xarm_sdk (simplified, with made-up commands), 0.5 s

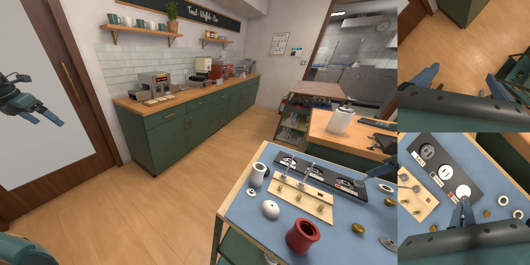R 540 -478 974, 32 14 -94, 51 -86 5, 5. L 444 695 1085, 39 0 -92, 3 -100 1, 110. Base. Camera 117 19 1310, 84 18 -51, 21 -98 0
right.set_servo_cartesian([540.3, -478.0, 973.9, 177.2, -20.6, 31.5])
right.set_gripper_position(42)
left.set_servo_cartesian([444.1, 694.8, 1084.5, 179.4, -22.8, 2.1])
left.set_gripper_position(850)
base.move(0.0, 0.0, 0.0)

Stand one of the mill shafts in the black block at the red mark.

right.set_servo_cartesian([563.6, -463.3, 961.6, 177.3, -20.5, 30.7])
right.set_gripper_position(2)
left.set_servo_cartesian([444.2, 695.2, 1083.8, 179.4, -22.8, 2.2])
base.move(-0.1, 0.0, 0.0)
